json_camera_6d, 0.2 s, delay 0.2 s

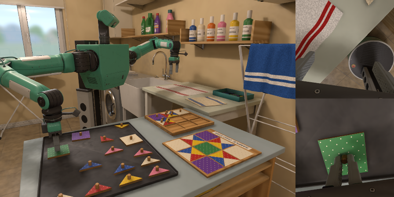R -378 203 828, 0 96 27, 45 24 -86, 11. L 214 -216 1610, 1 96 26, -50 23 -84, 110. Base. Camera 439, -1 -96 -26
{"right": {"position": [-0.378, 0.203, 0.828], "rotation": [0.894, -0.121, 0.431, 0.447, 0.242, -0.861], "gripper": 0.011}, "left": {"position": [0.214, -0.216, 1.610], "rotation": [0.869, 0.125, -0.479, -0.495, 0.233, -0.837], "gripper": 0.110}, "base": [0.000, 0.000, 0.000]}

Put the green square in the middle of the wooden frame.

{"right": {"position": [-0.377, 0.185, 0.823], "rotation": [0.895, -0.121, 0.430, 0.447, 0.238, -0.862], "gripper": 0.000}, "left": {"position": [0.214, -0.216, 1.610], "rotation": [0.869, 0.124, -0.479, -0.495, 0.232, -0.837], "gripper": 0.110}, "base": [0.000, 0.000, 0.000]}
